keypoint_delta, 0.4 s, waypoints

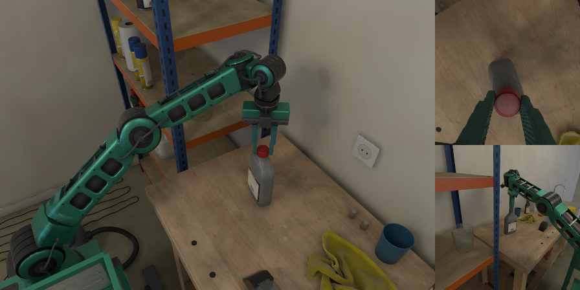R 127 702 740, 2 100 -1, 99 -2 -13, 38. Camera 924, -1 68 74, 100 2 0

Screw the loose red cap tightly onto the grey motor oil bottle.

R502504501508498503488500502
